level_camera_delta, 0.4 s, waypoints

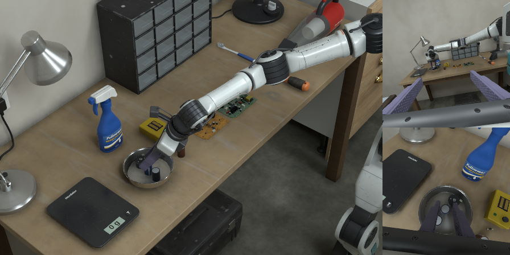R -146 1320 1305, -53 84 16, 30 1 95, 34. L 531 1131 1006, -78 13 61, 62 6 78, 128. Camera 1381, -1 67 74, 100 1 0

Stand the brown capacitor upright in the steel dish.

R523449517500489497509 L500500500
